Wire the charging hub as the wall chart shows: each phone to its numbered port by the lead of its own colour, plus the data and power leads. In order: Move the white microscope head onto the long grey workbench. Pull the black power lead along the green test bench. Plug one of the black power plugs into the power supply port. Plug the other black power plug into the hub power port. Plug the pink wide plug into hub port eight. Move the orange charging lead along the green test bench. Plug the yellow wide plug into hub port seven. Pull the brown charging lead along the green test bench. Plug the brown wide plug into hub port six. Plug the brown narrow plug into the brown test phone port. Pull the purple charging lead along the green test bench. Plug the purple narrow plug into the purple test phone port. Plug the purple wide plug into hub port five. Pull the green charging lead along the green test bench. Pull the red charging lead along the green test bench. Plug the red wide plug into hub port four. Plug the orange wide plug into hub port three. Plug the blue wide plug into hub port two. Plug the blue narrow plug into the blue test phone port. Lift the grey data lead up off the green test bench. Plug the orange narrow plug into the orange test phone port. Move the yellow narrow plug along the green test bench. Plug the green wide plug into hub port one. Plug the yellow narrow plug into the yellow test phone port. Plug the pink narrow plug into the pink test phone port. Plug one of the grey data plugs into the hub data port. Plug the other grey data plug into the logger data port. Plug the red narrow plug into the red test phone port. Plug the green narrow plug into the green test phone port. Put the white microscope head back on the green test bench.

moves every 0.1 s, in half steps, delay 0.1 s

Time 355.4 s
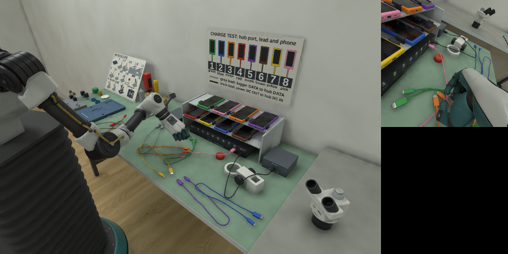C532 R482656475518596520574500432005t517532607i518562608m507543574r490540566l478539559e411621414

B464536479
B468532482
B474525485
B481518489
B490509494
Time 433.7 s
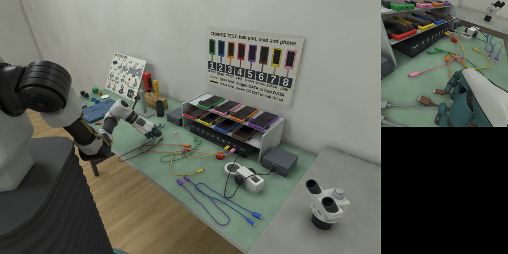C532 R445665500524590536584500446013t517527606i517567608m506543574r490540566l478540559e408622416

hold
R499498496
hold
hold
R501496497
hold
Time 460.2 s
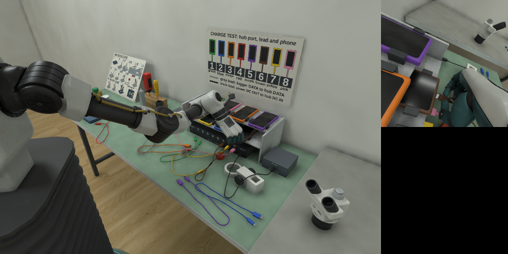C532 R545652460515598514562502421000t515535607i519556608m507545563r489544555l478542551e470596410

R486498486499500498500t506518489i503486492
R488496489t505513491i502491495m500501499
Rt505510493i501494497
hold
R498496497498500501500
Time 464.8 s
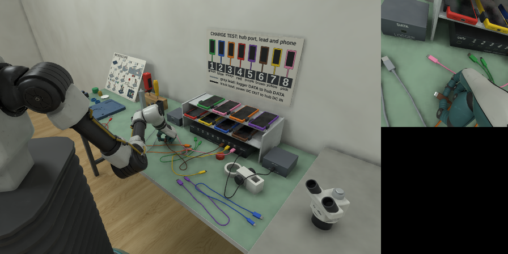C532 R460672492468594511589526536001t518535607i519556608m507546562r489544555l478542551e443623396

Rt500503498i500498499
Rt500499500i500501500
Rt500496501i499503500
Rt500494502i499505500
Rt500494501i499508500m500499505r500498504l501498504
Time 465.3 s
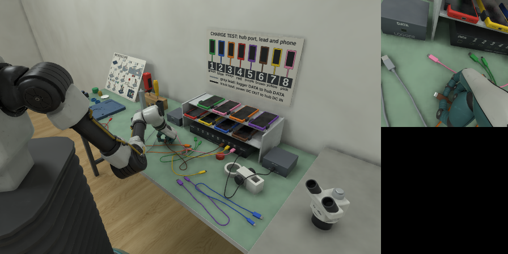C532 R459673492468594511589526536003t518534607i519557608m507546562r489544555l478542551e443623396

Rt499498499i499506500m500498507r500499504l500499503
Rm499500507r500498506l501498506
Rm499500506r500499503l500499503
Rm500499505r500500502l500500503
R499494498m500500502r500500502l501500502
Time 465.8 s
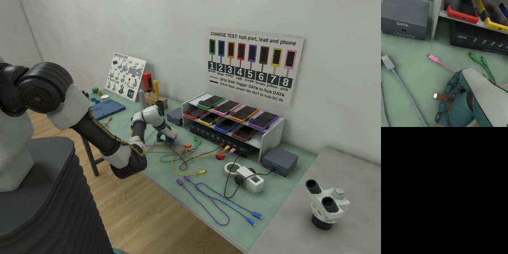C532 R459673492468594511590526536010t518529607i517565608m506545570r490541562l478539556e443623396

R501478497501500497500m500500502l501500502
R500464493501502494500r500500502
R503464483504504485500r500500502l500500501
R506472472509504474500
R507480467511506469500r500499501
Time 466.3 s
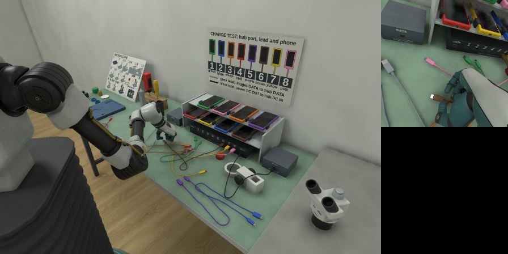C532 R460667491474596513591520535010t517529607i517565608m506544574r490541564l478539559e444623394

R508486468509506470500
R504492481505504482500r500499501
R500496493
hold
hold
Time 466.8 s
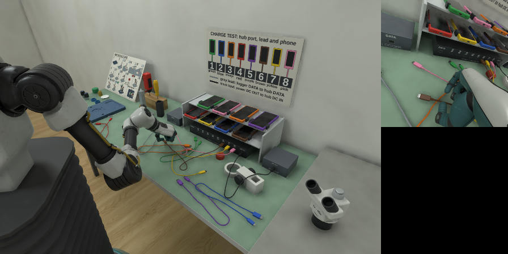C532 R463665485493598520595500532010t517529607i517565608m506544574r490540566l478539559e440626386

hold
hold
R498498501
hold
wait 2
R495506511500488500500
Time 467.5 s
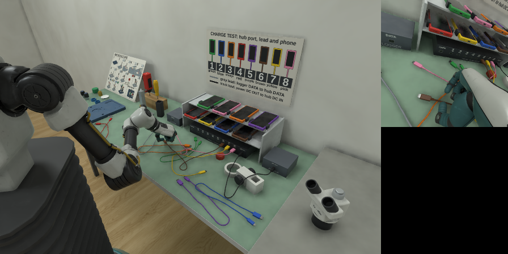C532 R463665485493598520595500532010t517529607i517565608m506544574r490540566l478539559e440626386

R491514523499476498500
R489518531501472497500
R488522529502474499500
R492526517501484502500
R496526508500492500500
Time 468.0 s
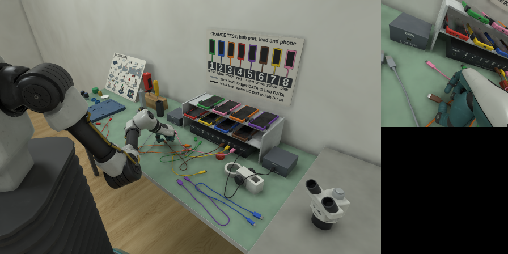C532 R461670491490598518587500549010t517529607i517565608m506544574r490540566l478539559e439626388

R498522501
R499514498
hold
Ri500499500
Rt500504500i501495500
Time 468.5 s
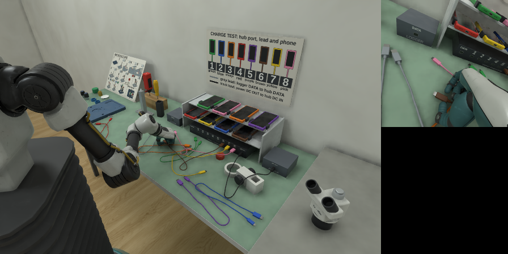C532 R461674492489598518585500553010t517529606i517565608m506544574r490540566l478539559e438626389

hold
R499502498t500504500i501495500
Ri500495500
Rt500502500i500495500
Rt500502500i500495500
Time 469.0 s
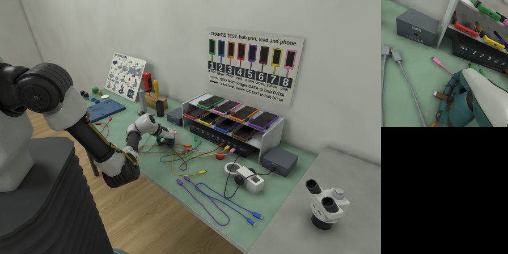C532 R461675492489598518585500552003t518533606i518559608m506544574r490540566l478539559e438626389

Rt500502499i501496498
Rt501510495i502490494m500500498r500500497l501500498
Rt502516491i504484490m500500497
Rt502517490i504484489m500500497r500500497l501501497
Rt502518491i504484490m500500497r500500497
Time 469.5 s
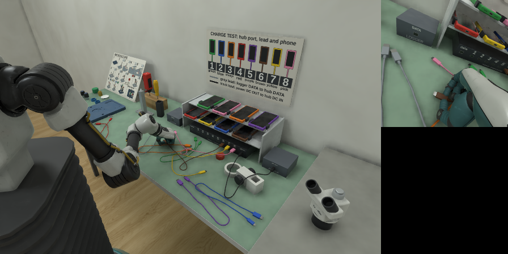C532 R461675492490598518585499552000t518535605i519556607m506544572r490540564l479539558e438626389

R498492497m500500497l501500498
R498482497m500500497r500500497l500500498
R501464497t502516491i503485491m500500497l500500498
R501450497t501511494i502489494m500500497r500501497l500500498
R499448496t501507496i501492496m500500497r500501497l500501498
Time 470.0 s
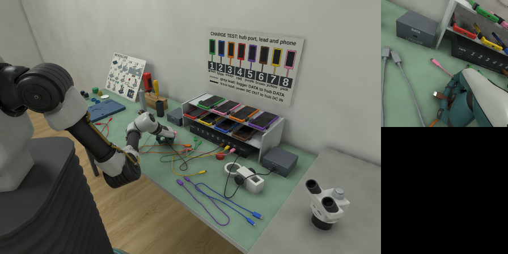C532 R461671491489598518585500552000t517535606i519556607m506544567r490540560l479540554e439626389

R499454496i500492496m500500497l500501498
R501472497m500501498r500501498l500501498
Rm500501498
hold
R497496499r500502499
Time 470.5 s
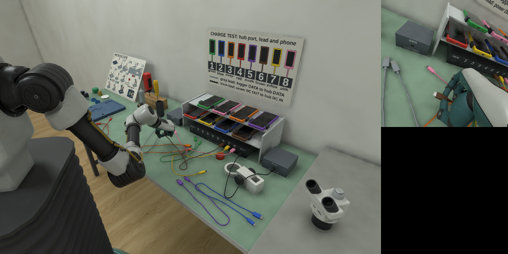C532 R461663491489598518585500552001t517535606i519556608m506545563r490541556l478541551e443624388

R499492498
R503468493500502500500
R507442486497506499500
R516418473495512496500t502509496i502491495
R526410459492518496500
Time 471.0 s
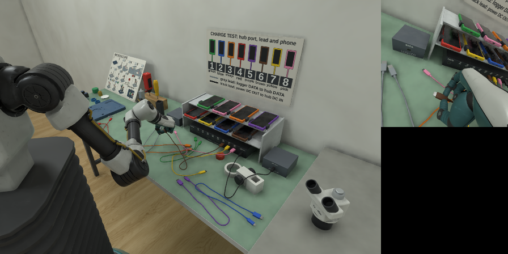C532 R462655489490598517587500550001t517535606i519556608m506545562r490543556l478541551e446623388

R532412447489522495500t502511495i502489494
R539422440487528494500t502513493i502488492
R544440440487532494500t502514492i502486491
R548460442486534497500t502516491i503485490
R550478445487536499500t502518490i503484489
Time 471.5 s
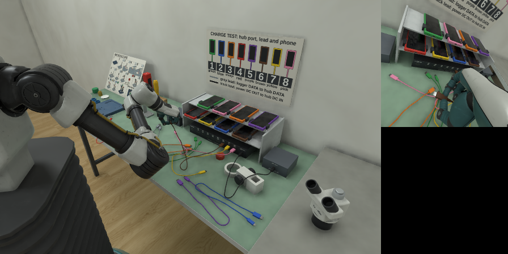C532 R473636474498600509596499527001t518535606i520556608m506545562r490543556l478541551e463613386

R552492451490538499500
R553500457492538498500
R555502463492536498500
R558502471493538500500
R559500477496538501500
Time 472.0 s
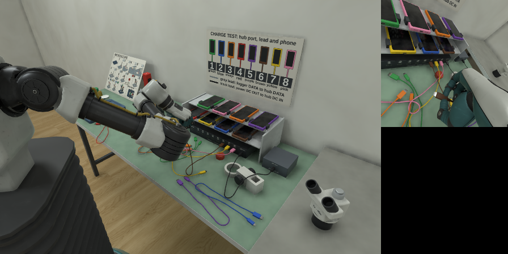C532 R488635462501600501600500493000t517535606i519556607m506545562r490543556l478541551e480593384

R564498484498536501500
R568494486498536501500
R571492491498538501500
R573492495500538500500
R576494495503536498500t503516491i503485491
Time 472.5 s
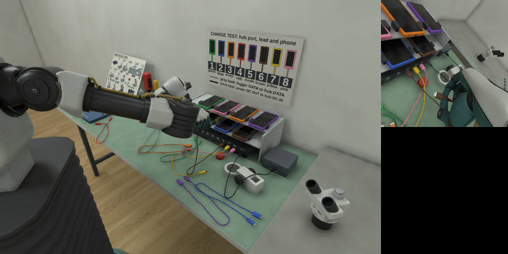C532 R507635458499600500591501459000t517535606i519556607m506545562r490543556l478541551e488577387

R582496493506536494500t503515491i503486491
R586508488509532492500t503512493i502488493
R588524485514528488500t503514492i503487492
R584544482516522484500t503516491i503485491
R574560485517514482500t502518489i502484489
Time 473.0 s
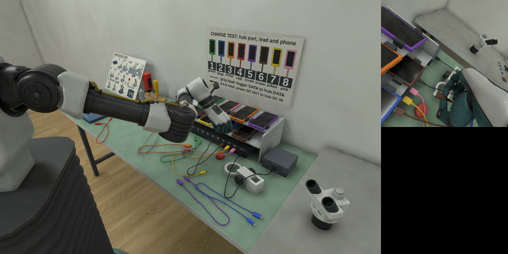C532 R531639456506600508574501433001t518535606i519556607m506545562r490543556l478541551e485583391

R552562494513506487500
R532552505508500490500i503484490
R513530508
R499510503
R497498499t502516491i502485491
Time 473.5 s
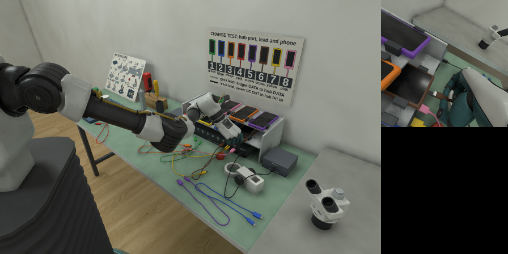C532 R542652456514598515571500430000t518535606i519556607m506545562r490543556l478541551e478594395

Rt502511494i502489494l500501500
Rt502508496i501493496
Rt501508496
hold
Ri501492496
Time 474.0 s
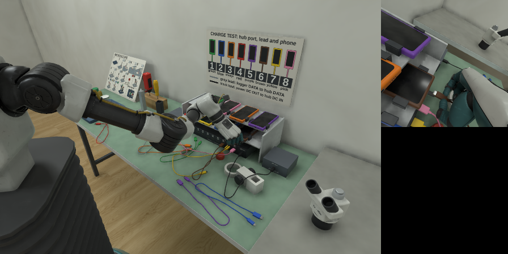C532 R542652456515598515572500430001t519535606i519556608m506545562r490543556l478542551e477595395

hold
R497496499500502500500
R499496503500506500500
R502496506500506500500
R504496507
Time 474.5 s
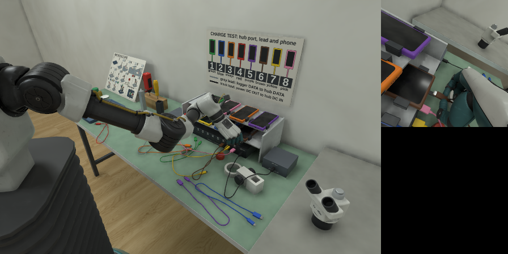C532 R542652457515598515570500428001t518535606i519556608m506545562r490543556l478542551e476595397

R504496507
R503496505
R502496503
R502494503
R502494503502502499500
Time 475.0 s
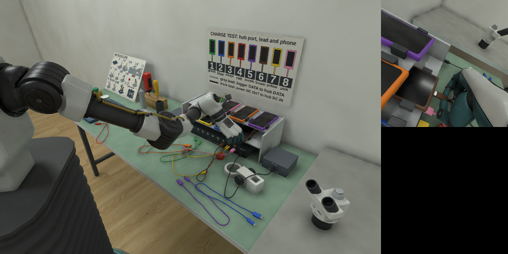C532 R544652459515598514569500428001t518535606i519556608m506545562r490543556l478542551e474597402

Rt502510495i502490494
R498496501t502512494i502488493
Rt503513493i503487492
Rt503515492i502485490
Rt503516491i501483489
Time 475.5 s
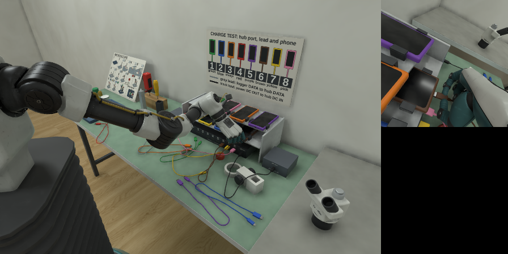C532 R544652459516598515569500427000t517535606i520556608m506545562r490543556l478542551e473597403

Rt503517490
hold
R500494500500502500500
R501494502500508500500
R503494505500512500500
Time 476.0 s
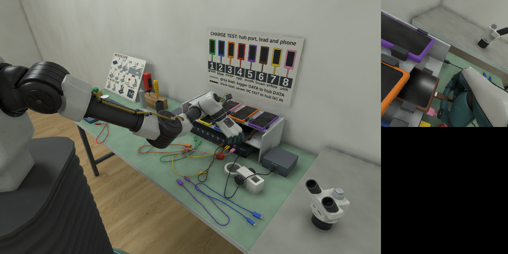C532 R544652459516598514568500426000t517535606i519556608m506545562r490543556l478542551e473597403

R503494508500512500500
R503492508500510500500
hold
hold
hold
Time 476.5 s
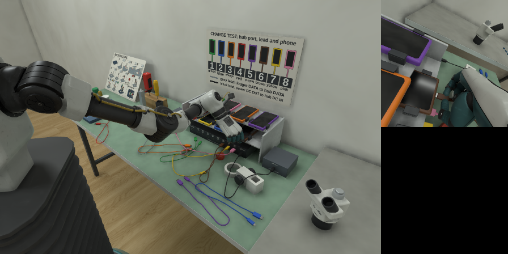C532 R545652460516598513561500421000t515536605i519556608m506545562r490543556l478542551e470596410

R502494503492500488500
R503494505484500479500
R503494508487500484500
R504494507497500495500
R505494504508500509500t507517490i504483488
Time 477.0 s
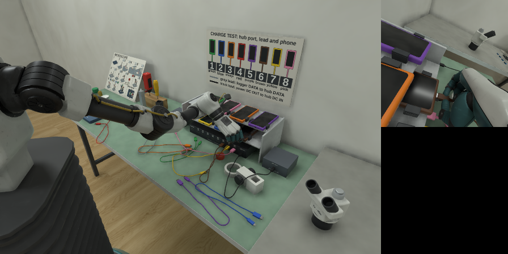C532 R545652460525597505561488421000t514536605i518556608m506545562r490543556l478542551e466597415

R507494503517500518500
R507494503522500522500
R507492503522500522500
R504492502514498514500
R502492503505498504500
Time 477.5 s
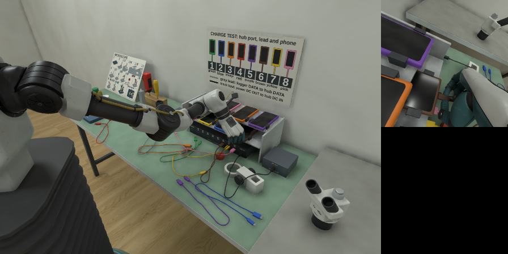C532 R545652461509598520561510421000t515535606i519556607m506545562r490543556l478542551e472594410

R502492503492500491500
R502492506483500482500
R499492506488500486500
R501492504
hold
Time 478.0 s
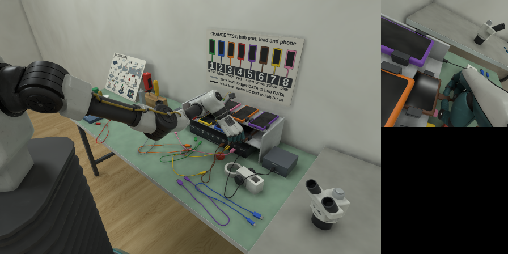C532 R546652461516598513561500421000t515535605i519556607m506545562r490543556l478542551e469596413

hold
R498494501t504509496i502491496
R497496499t500500499i500499500
Rt500498500i500502500
Rt500495501i499504499
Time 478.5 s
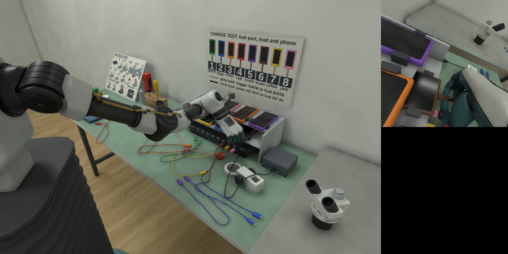C532 R546652460517598513561500421001t515535605i519557608m506545562r490543556l478542551e469596412

R496492498t501493502i499507499m500499503r500499502l500499501
R494486494t501498501i499503500m500499505
R494472487500496500500t501502499m500499505l500499501
R497466481498492501500t501503499m500500506r500498506l501498503
R503482479498486501500i500499500m500500506l501498506
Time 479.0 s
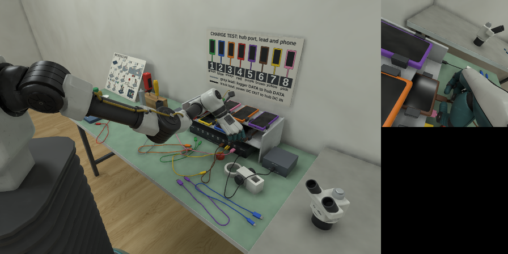C532 R545649460516598514563500422007t516531606i518562608m506544568r490542558l478541552e472596408

R508502483499484503500t501501500m500500502r500500504l501499503
R505506489498488501500m500500502r500500502l500500502
R501500494m500500502r500500502l500500502
hold
Rm500500502r500500502
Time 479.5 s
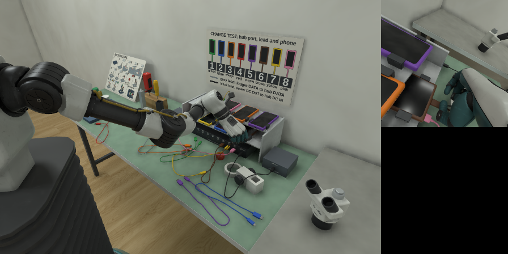C532 R547649457514598514570500429005t517533606i518562608m506543573r490541564l478539557e476594400

Rl501500502
hold
hold
R496494498
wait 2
R498496497
hold
B500503499
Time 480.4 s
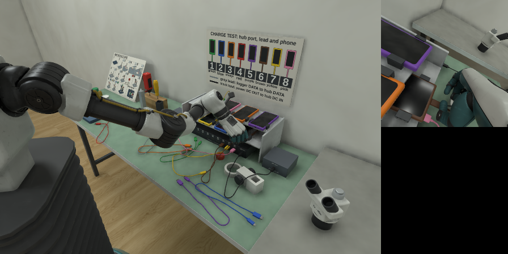C532 R547649457514598514570500429005t517533606i518562608m506543574r490541566l479539560e476594400

B500511496
B501523491
B502536486
R488488496502500499500 B502546483
B502555480
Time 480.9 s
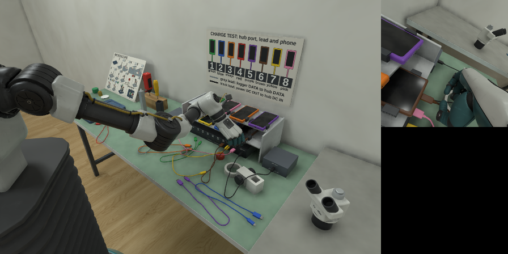C532 R541650452514598513568500427005t517533606i518562608m506543574r490541566l479539560e468594396

B503560478
B503564476
B503564476
B503563476
B503558478
